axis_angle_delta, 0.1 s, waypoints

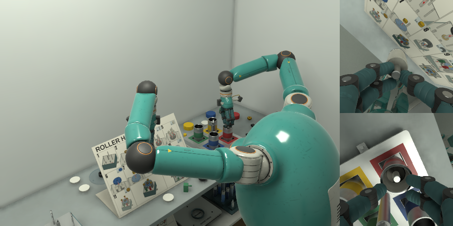R 379 -269 146, -8 1 -100, -82 57 7, 25, tips 0 -22 145, 12 21 147, -12 20 146. L 421 248 267, 1 1 -100, 52 -85 0, 3, tips 0 11 145, 12 -11 147, -12 -6 145. Base. Camera -336 1043 979, 56 -69 -46, -78 -62 -4

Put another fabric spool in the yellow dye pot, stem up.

right position: -0.3 -0.8 1.8; gripper: 2.5; thumb: 0.0 0.0 0.0; index: 0.0 0.0 0.0; middle: 0.0 0.0 0.0
left position: 0.0 0.0 0.0; rotation: -0.28 0.07 0.96 0.3; gripper: 0.0; thumb: 0.0 -0.4 -0.2; index: 0.0 0.8 -0.3; middle: 0.0 -0.1 0.0
base: 0.0 0.0 0.0
